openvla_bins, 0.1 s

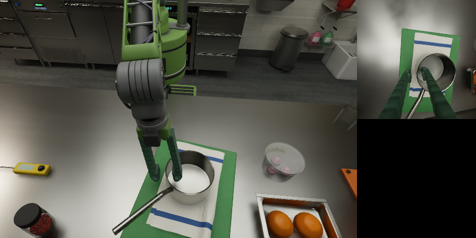R -36 157 590, 9 70 70, 100 -3 -9, 39. Camera 611, 2 -70 -71

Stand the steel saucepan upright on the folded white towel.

128 128 128 128 128 128 80
